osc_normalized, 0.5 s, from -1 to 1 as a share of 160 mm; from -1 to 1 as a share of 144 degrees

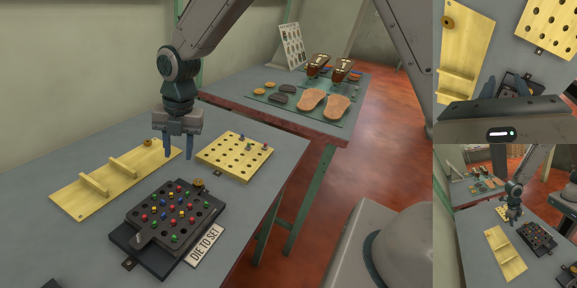R 563 12 86, 0 0 -100, -83 -56 0, 42. Base. Camera 208 360 448, 48 -69 -55, -78 -62 9

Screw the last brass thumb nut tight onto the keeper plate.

[0.492, -0.101, -0.020, -0.001, -0.001, 0.381, 0.23, 0.000, 0.000, 0.000]
